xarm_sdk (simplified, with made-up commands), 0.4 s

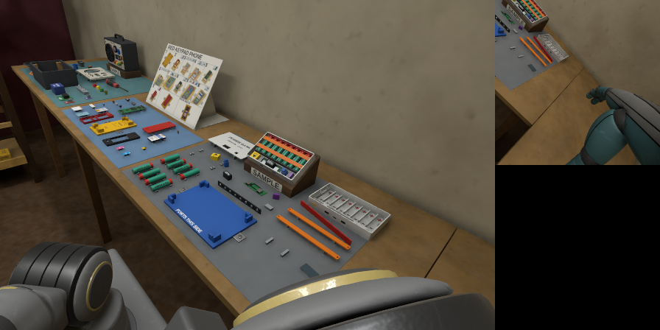R 187 -357 247, 0 0 -100, 100 0 0, 81, tips 12 -31 90, 18 109 90, 3 110 92. Base. Camera 52 -359 508, 60 61 -52, 73 -68 6
arm.set_servo_cartesian([186.8, -356.6, 246.5, 179.8, 0.0, 90.0])
arm.set_gripper_position(850)
arm.move_thumb(12.2, -30.6, 89.6)
arm.move_index(17.9, 109.5, 90.2)
arm.move_middle(3.2, 110.3, 91.9)
base.move(0.0, 0.0, 0.0)

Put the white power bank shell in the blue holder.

arm.set_servo_cartesian([253.1, -324.6, 215.2, 179.9, 0.0, 90.0])
arm.move_thumb(12.5, -18.4, 98.1)
arm.move_index(17.7, 99.6, 95.9)
arm.move_middle(3.3, 102.2, 95.2)
base.move(-0.1, 0.0, 0.0)
